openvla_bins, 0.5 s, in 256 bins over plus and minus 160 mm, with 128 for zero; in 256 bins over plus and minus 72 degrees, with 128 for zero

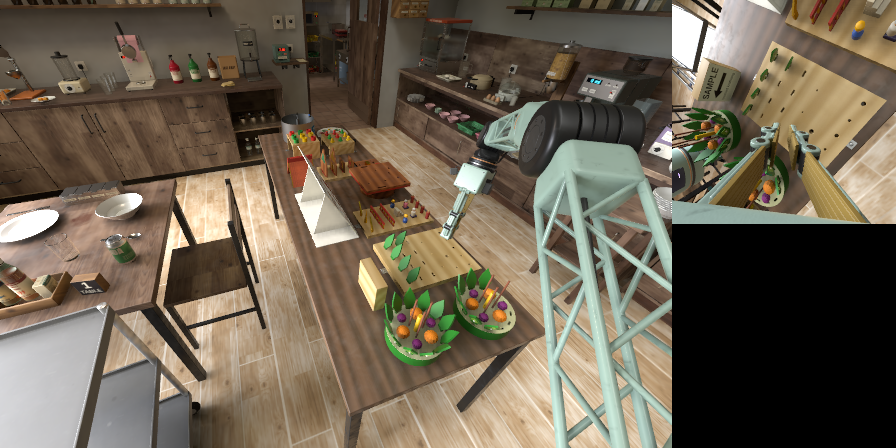R 405 28 986, -29 89 36, 66 -8 75, 17. Base. Camera 788, 0 -77 -64

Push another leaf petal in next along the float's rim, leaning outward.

63 101 178 125 151 153 25 128 128 128
